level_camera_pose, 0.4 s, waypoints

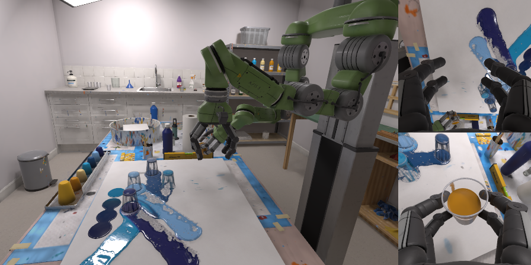R 35 380 967, -67 70 25, 10 -25 96, 46, tips 18 -30 146, 18 32 146, -18 30 146, -18 -28 146. L 47 243 570, 1 100 0, -99 1 -16, 63, tips 19 39 146, 18 -39 146, -18 -39 146, -18 39 146. Base. Camera 559, 1 31 95, 100 -3 0
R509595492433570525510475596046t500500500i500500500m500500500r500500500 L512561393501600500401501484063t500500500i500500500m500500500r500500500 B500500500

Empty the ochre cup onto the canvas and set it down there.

R509601492446582520475462589031t500510498i500485497m500486497r500513497 Lm500501500
